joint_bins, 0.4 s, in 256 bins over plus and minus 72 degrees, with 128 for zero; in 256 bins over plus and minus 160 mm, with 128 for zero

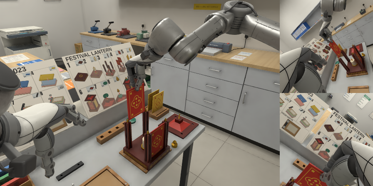R joints 101 41 -85 115 62 -81 100, 638 23 295, 5 0 -100, 100 0 5, 0, tips 17 44 134, 18 56 135, 7 48 68, -11 47 60. L joints 44 106 -38 119 146 -41 -48, 522 352 304, 17 -29 -94, -48 81 -34, 104, tips 9 10 133, 25 -112 135, 6 -113 135, -11 -113 131. Torso joints 702. Base. Camera 187 463 584, 63 -64 -45, -72 -69 -2

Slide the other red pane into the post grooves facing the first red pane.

127 128 127 128 126 128 129 0 128 128 128 128 128 128 128 128 128 128 128 128 128 128 128 128 128 128 128 255 128 128 128 128 128 128 128 128 128 128 128 128 128 128 128 128
